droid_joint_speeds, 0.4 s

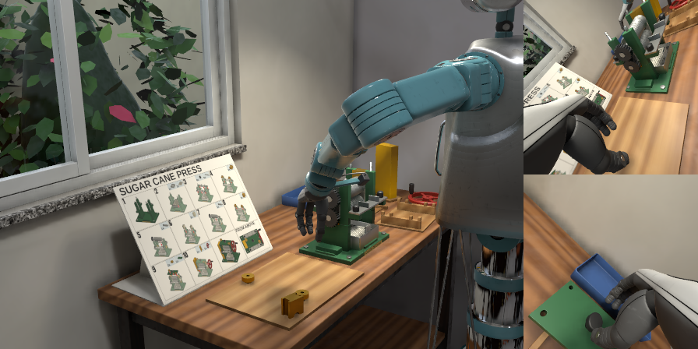R joints 84 32 -124 60 63 -23 58, 622 -295 82, 0 0 -100, 100 1 0, 44, tips 15 17 125, 21 77 126, 4 76 125. L joints 86 86 -118 127 47 -30 30, 351 317 151, -2 2 -100, -85 52 3, 38, tips 15 -20 124, 21 -73 125, 4 -74 125. Torso joints 405. Base. Camera -343 1433 647, 58 -77 -26, -80 -60 -2

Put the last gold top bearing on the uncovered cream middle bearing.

[0.00, 0.00, 0.00, 0.00, 0.00, 0.00, 0.00, 0.54, 0.000, 0.000, 0.000, 0.000, 0.000, 0.000, 0.000, 0.000, 0.000, -0.26, 0.24, -0.08, -0.41, -0.17, 0.42, 0.22, 0.60, 0.000, 0.000, 0.000, 0.000, 0.000, 0.000, 0.000, 0.000, 0.000, 0.000, 0.000, 0.000, 0.000]
